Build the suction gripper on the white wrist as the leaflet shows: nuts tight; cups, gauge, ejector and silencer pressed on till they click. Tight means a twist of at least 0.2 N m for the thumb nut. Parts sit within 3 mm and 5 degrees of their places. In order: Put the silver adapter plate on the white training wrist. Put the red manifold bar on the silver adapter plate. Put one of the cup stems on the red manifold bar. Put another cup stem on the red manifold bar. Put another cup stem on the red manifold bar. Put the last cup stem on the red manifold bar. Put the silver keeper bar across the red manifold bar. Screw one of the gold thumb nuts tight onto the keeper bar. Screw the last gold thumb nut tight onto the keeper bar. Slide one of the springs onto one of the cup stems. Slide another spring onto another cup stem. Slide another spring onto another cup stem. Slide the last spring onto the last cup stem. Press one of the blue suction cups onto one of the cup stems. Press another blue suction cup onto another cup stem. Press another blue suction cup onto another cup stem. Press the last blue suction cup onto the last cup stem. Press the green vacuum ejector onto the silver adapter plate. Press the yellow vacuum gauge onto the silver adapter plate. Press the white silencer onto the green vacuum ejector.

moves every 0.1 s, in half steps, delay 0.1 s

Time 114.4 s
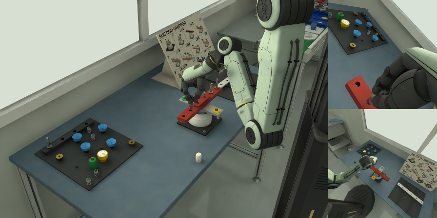C535 R527689533500600500402500520000t520545649i531564651m508560650r487550574e580676461

hold
R499502501499500501500
R497504503496500504500
R498504504494502505500
R498504504494502505500
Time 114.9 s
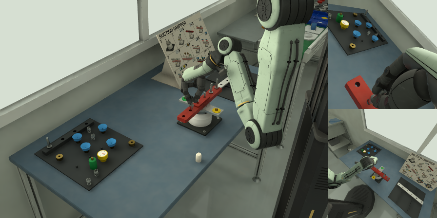C535 R526689533497600497402498521000t520545649i531564651m508560649r487550574e580676462

R499510501
R500514500
R499518499
R499520499
R500516500
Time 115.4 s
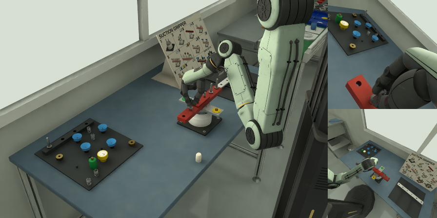C535 R526693533496600496402497521000t520545649i531564651m508560649r487550574e580676460

R501508501
hold
R500500500
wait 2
Rt500503499i499498499m499500500
R500498500t500499499i500503499m500506500r500499502
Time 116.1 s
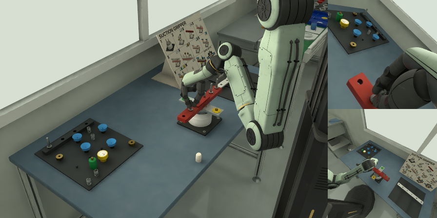C535 R526695533496600496402497521000t520545649i531564651m508560649r487550574e580676460

Rt500494500i500511501m500513501r500499505
R500498500t500492501i501510500m500514501r500499505
Ri499507499m500510500
Rt500497500i499502499m500504500
Rr500500501
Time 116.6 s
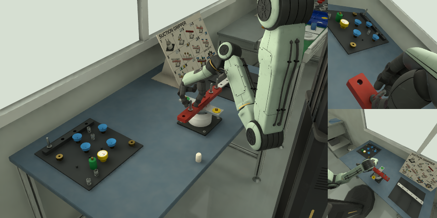C535 R526694533496600496402497521018t519538649i531575650m508575650r487548579e580676460

R500496500
R500474500
R497454500t500499500
R486448496
R469454493
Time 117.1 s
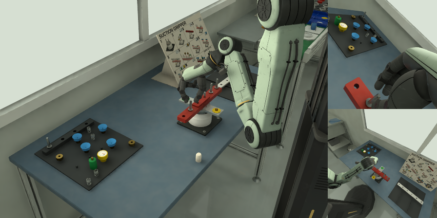C535 R525686533496600496402497522019t520537649i530575650m508575650r487548580e579676464

R440472487
R415490479
R401502476500498500500m500501500
R399510477
R398514476501500501500
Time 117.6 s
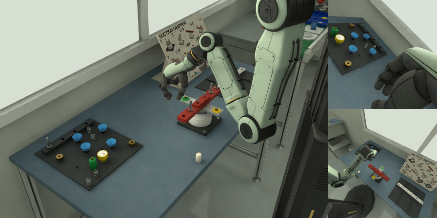C535 R502683528498600496402499521020t520537649i530575650m508576650r487548580e575676471

R395514475
R395514475501500501500
R394514474
R392516475
R392516475501500501500
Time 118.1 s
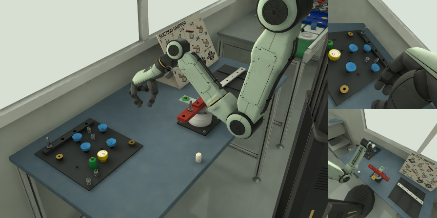C535 R473687521499600497402499521020t520537649i530575650m508576650r487548580e564675478

R395514475
R395514475
R394516474
R392516475503500503500
R394514477
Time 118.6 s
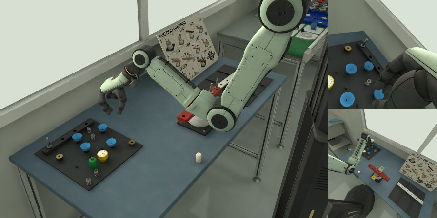C535 R444691514499600498402500521020t520537649i530575650m508576650r487548580e546670482

R394514477501500501500
R395516475
R395516475501500501500
R395514475
R397514477
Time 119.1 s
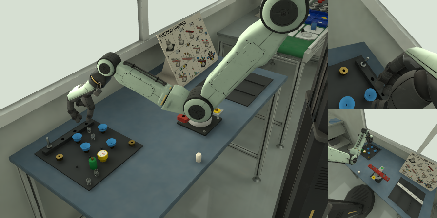C535 R414695507500600498402501521020t520537649i530575650m508576650r487548580e524660483

R404514479503500503500
R413516481
R422516481501500501500
R433520485
R443524490
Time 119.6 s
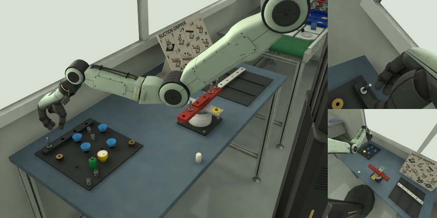C535 R391700501501600499402501520020t520537649i530575650m508576650r487548580e505644483

R459524493
R479520497
R494516500
hold
hold
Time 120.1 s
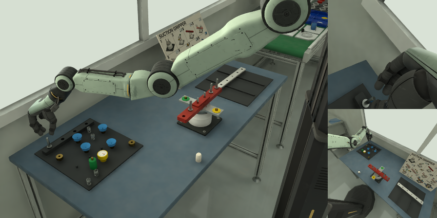C535 R385704500500600499402500520020t520537649i530575650m508576650r487548580e499637483

hold
hold
hold
R500502503
hold
hold
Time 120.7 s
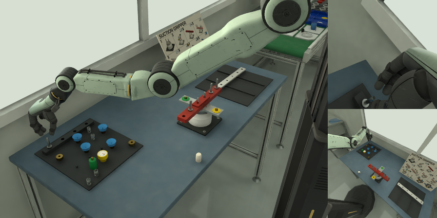C535 R385704500500600500402500520020t520537649i530575650m508576650r487548580e499638483

R500502500
R499514499
R499526499503502500500
R499532499
R500532497500500500500
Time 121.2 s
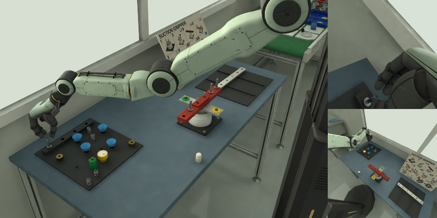C535 R385709500500600501402500521020t520537649i530575650m508576650r487548580e498636483

R501530499
R500528500t500502500i500498500m500498500
R500522500t500505500i500495500m500495500
R500516500i500495500m500495500
R500508500t500504500i500494500m500494500
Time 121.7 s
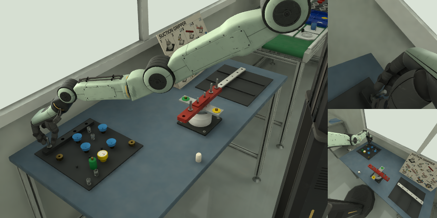C535 R385716500500600500402500521012t520541649i530571650m508572650r487548580e496632483

Rt500504500i500494500m500494500
Rt500504500i500494500m500494500
Rt500504500i500494500m500494500
Rt500504500m500495500
Rt500503499i500498499m500498499r500500499
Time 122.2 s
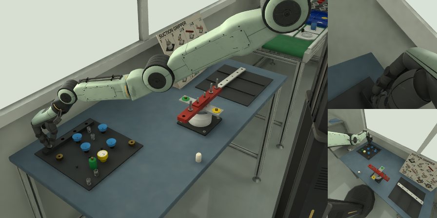C535 R385716500500600500402500521000t520545649i531564651m508565651r487548580e495632483

Rt500504498m500499498r500500497
Rr500500496
Rt500505499i499496499m500496499r500500496
Rr500501497
hold
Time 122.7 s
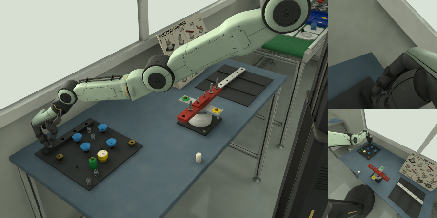C535 R385717500500600500402500521000t520546649i531563650m508564651r487549575e495632483

R501498499
hold
hold
hold
R500474500
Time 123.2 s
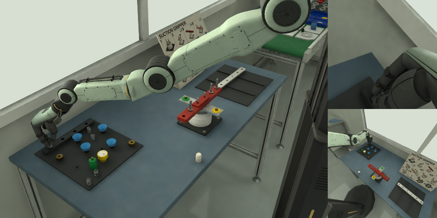C535 R385716500500600500402500521000t520545649i531562650m508564651r487549574e496633483

R501450501
R515452502
R531462505500498500500
R539468508
R549474510
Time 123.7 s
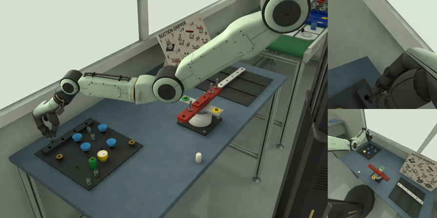C535 R390705501499600501402499520000t520546649i531562650m508564651r487549574e505644482

R563482511499498499500
R572486511500496497500
R580484515500496497500
R591486518499496499500
R599486519499496499500
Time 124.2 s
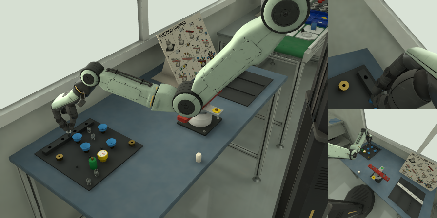C535 R411700504499600501402499517000t520546649i531562650m508564651r487549574e524659482

R605486519500496497500
R608486519500496497500
R611486519
R609486518497496497500
R608486519497494497500
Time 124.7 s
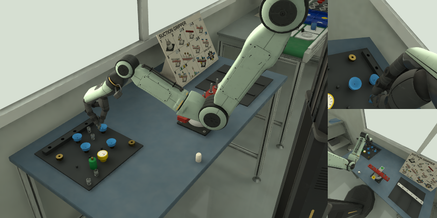C535 R441695509499600500401498514000t520546649i531562650m508564651r487549574e546670480

R608486522
R609484521500496497500
R608484519500496497500
R608486519499496496500
R608486519499496496500
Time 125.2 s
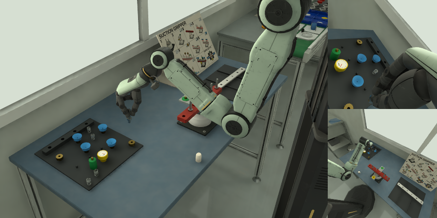C535 R471691514499600500401499510000t520546649i531562650m508564651r487549574e565675476

R608486519500496497500
R609486521500496497500
R608484519500496497500
R608486519500496497500
R605490519499496496500
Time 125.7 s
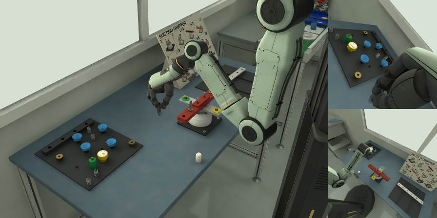C535 R501686519498600501400498506000t520546649i531562650m508564651r487549574e578676467

R594498518499496496500
R578506516
R555514510499498496500
R528516505
R511514503
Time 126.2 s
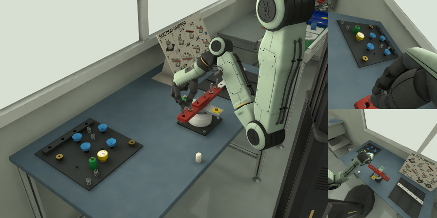C535 R519688522500600500400500504000t520546649i531562650m508564651r487549574e581676461

hold
hold
hold
hold
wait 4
R496504501500500497500
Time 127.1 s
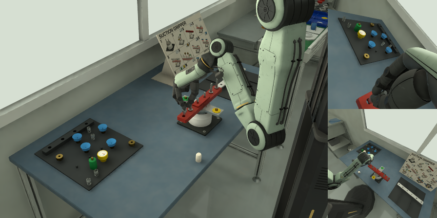C535 R519688523500600500400500504000t520546649i531562650m508564651r487549574e581676461

R492508499500500494500
R494510500499498496500
R497514500
R500518500
R501520499
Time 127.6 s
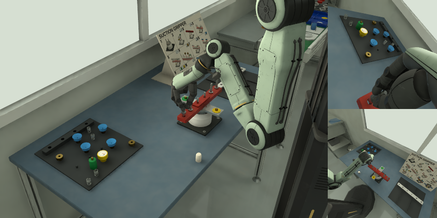C535 R518691523503600499400503503000t520546649i531562650m508564651r487549574e581676461

R501514499
R500508500
hold
hold
hold
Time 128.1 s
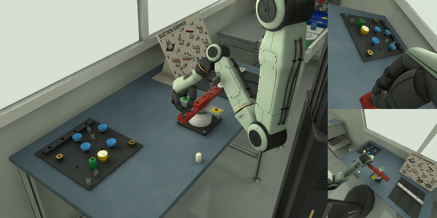C535 R518694523503600500400503503000t520546649i531562650m508564651r487549574e582676460

Rt500504499i500499500m500498499
R500498500t500499499i500504500m500503499r500500502
Rt500494500i500509500m500509499r500499505
Rt500492500i500511500m500510499r500499505
Ri500509500m500508500
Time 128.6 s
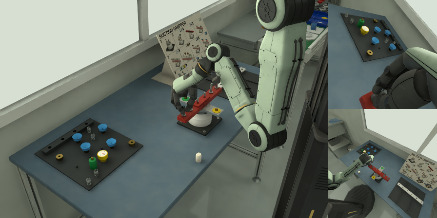C535 R518694523503600500400503503008t520542649i531568650m508570650r487549578e582676460

R500498500m500503500
Ri500501500
R500496500
R500476500
R500454503500502500500t499498500i500501500m500501500
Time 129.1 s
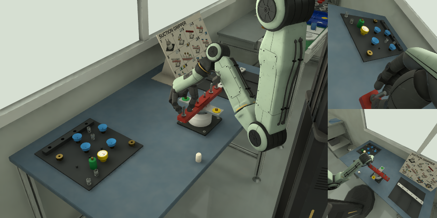C535 R518693523503600499400503503018t520538649i531575650m508575650r487548580e581676461

R502446517500506503500t499495500i500505500m500505500
R504448534501510507500t500492500i500508500m500508500
R509458564501518513500t500490500i500510500m500510500
R516470590502526517500t500490500i500509500m500509500
R521482602504530520500
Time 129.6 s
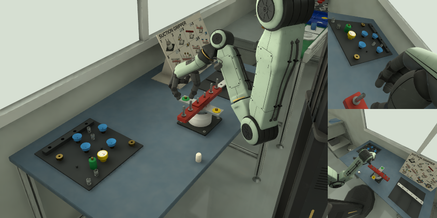C535 R520680534495600501401495514037t519528649i531584650m509585650r487548580e577676472

R524492602504530520500t500497500
R528498601506530519500
R534504601509530516500
R539512599509528513500
R544516595508526512500
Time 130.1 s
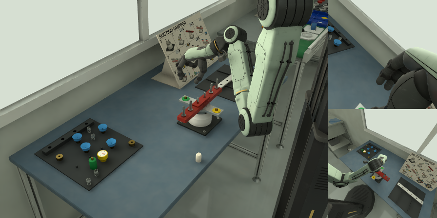C535 R527678562479597509411477540046t519524649i531588650m509589650r487548580e577675479

R550520592508524509500
R553522590507522505500
R557526586504518502500
R560528583503516500500
R562530582501514499500
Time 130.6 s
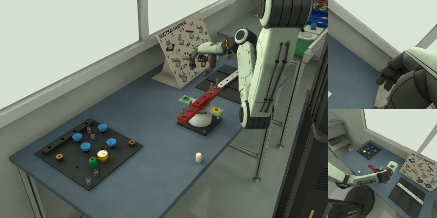C535 R541684588475595517423470555046t519524649i531588650m509589650r487548580e579674488

R565532579499512496500
R566532578498510491500
R568530576496506490500
R566530578494504490500
R568530579491504487500
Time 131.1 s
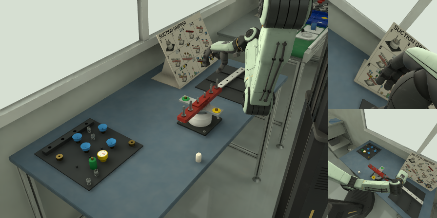C535 R560692609480597515426475563046t519524649i531588650m509589650r487548580e585668507

R568528579490502485500
R563526577490500485500
R555526568492498485500
R547526559492498485500
R539530553494498487500
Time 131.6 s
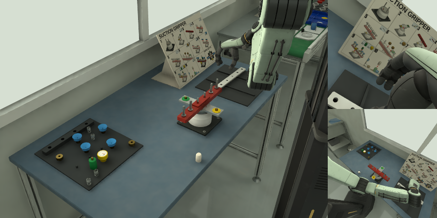C535 R578700630492600505424491564046t519524649i531588650m509589650r487548580e591654529

R531540544495498488500
R525546534495500491500
R516544521498500494500
R505538509
R499524501
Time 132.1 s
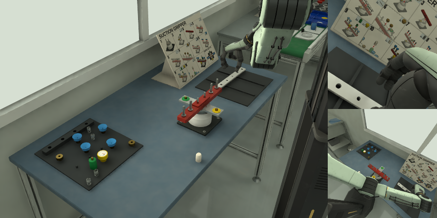C535 R586711639499600499423500564046t519524649i531588650m509589650r487548580e594643541

hold
R499500499
hold
R500504500
R501520501
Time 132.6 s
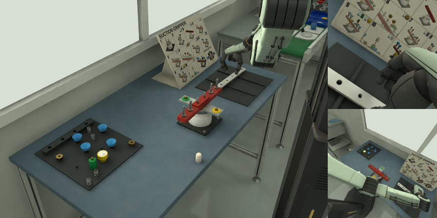C535 R586713639500600500423500564046t519524649i531588650m509589650r487548580e594644541

R503536500
R501546499
R501548501500500497500t500503500i500497500m500499500
R500534500t500506500i500494500m500495500
R500518500t500509500i500494500m500492500
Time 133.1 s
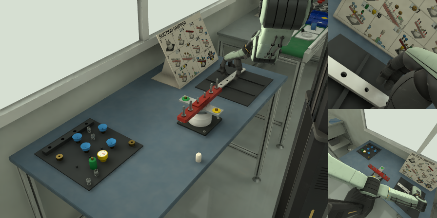C535 R586724639501600499423501564043t519525649i531586650m508588650r487548580e595639545

Rt500505500i500494500m500490500
Rt500504500i500499500m500495500
R500500500t500504500m500502500
Rt501508498i499495499m499497499r500500499
Rt502517495i499489497m499491497r500500497
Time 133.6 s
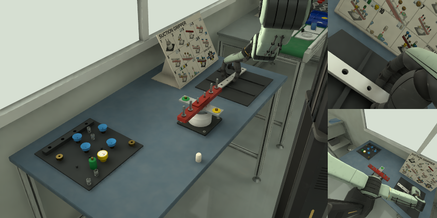C535 R586725639501600500423501564030t519532649i531582650m509582650r487548580e595638545

Rt502524492i498486496m499486495r500500496
Rm500488495r500500496
Ri498487497m500488496r500500497
Rr500500497
Rr500500497
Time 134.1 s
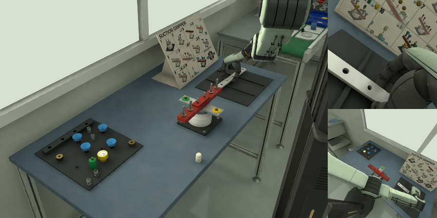C535 R586726639501600500423501564026t520534648i530579650m509579650r487548574e595638545

R500498500r500501497
R499496499r500501497
hold
R500498500t502522494m499489496r500501497
hold
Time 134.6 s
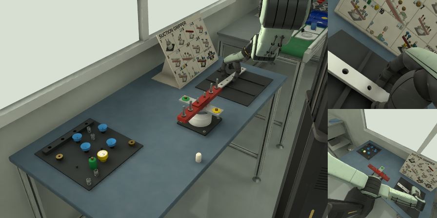C535 R586725639501600500423501564026t519534648i530579650m509579650r487549570e595639545

Rt502521494i499488497r500501498
R499486499t501520494i499489497m499490496r500502499
R497462497t501519494i499490497
R492446491t501518495m500491497
R484444482i499491497
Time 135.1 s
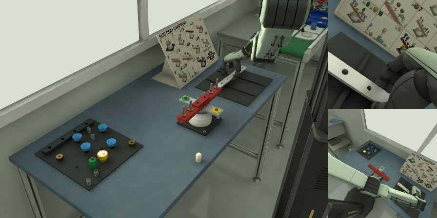C535 R585720639501600500423500564027t519533648i531579650m508579650r487552567e594644541

R477448475t502519495
R475450472499498501500
R468450464
R460452455t502520494i498490497m499490496
R452452446
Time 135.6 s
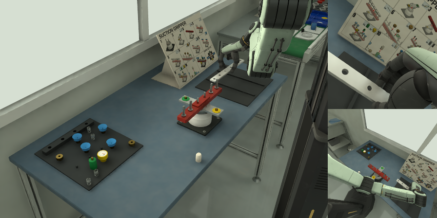C535 R578706631501600500423500563027t519533648i531579650m509579650r487552567e589655529

R447450437
R445448432499498501500t502522493i499489497m500489496
R442448426
R444452422t502523493
R444456416497498500500m499489496
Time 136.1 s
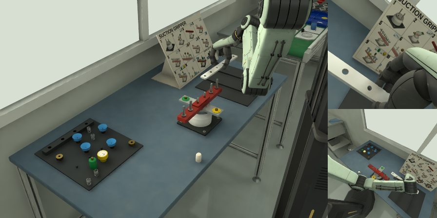C535 R563692612500600501422500563026t519534648i531579650m509579650r487552567e582665515

R446458415497496500500
R450464411
R455470407t503522494
R456476402
R461480401499498501500
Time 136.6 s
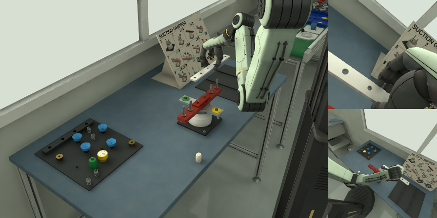C535 R550681588501600501422500562026t519534648i531579650m508579650r487552567e577671498

R465486397
R468492395t502521494
R471500395496496501500
R476508404
R482520425499498501500
